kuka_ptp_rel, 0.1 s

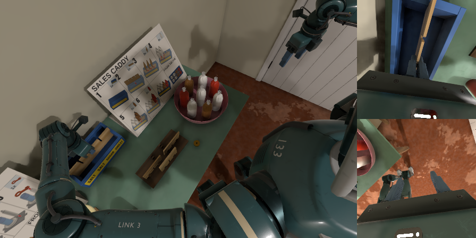R joints 116 76 -104 120 -79 97 -136, 367 -333 231, 1 0 -100, 0 -100 0, 70. L joints 99 63 -120 65 105 -71 -64, 495 519 78, 2 -3 -100, -88 -47 0, 5. Torso joints 405. Base. Camera 121 276 762, 41 -18 -89, -49 -87 -5

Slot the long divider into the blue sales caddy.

L: PTP_REL {A1 -0.24, A2 0.00, A3 0.03, A4 0.01, A5 -0.01, A6 0.22, A7 0.01}
L: GRIP(0.2)
